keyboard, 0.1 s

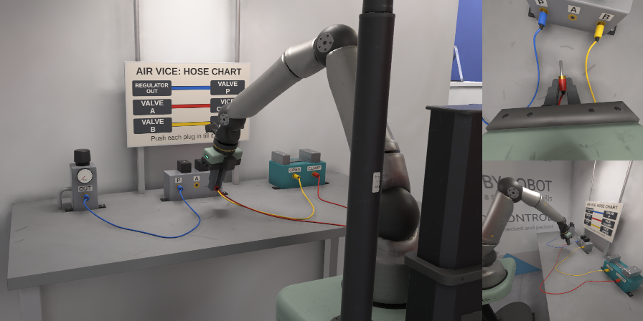R -71 358 1358, -22 93 28, 75 -2 66, 14. Base. Camera 438, 0 20 98, 100 -2 0

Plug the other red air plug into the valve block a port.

> a10 f5 w14 i1 e4 j1 x14
